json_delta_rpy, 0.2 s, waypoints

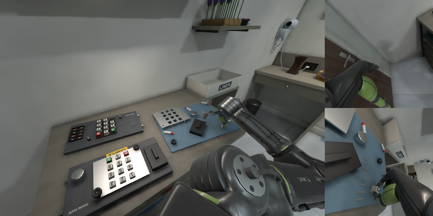R 75 -656 30, -35 -20 -91, 49 -87 0, 5, tips 15 33 125, 15 62 125, 6 44 74, -9 40 66, -21 39 59. L 383 444 227, 0 0 -100, -100 0 0, 96, tips 15 12 123, 21 -106 124, 4 -106 125, -13 -107 122, -28 -104 102. Base. Head -54 35. Camera 69 -71 477, 48 -66 -58, -81 -58 0

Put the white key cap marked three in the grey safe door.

{"right": {"position": {"x": 0.1, "y": -0.1, "z": -0.1}, "grip": 0.00, "thumb": {"thumb_x": 1.0, "thumb_y": 11.0, "thumb_z": -4.0}, "index": {"index_x": 2.1, "index_y": -9.8, "index_z": -2.5}, "middle": {"middle_x": 0.0, "middle_y": -0.1, "middle_z": -2.6}, "ring": {"ring_x": 0.0, "ring_y": 0.0, "ring_z": -2.6}, "little": {"little_x": 0.8, "little_y": 0.0, "little_z": -2.8}}, "left": {"position": {"x": -0.2, "y": -0.1, "z": 0.1}, "rotation": {"roll": 0.0, "pitch": 0.1, "yaw": 0.0}}, "base": {"forward": 0.0, "left": -0.2, "turn_left": 0.0}}
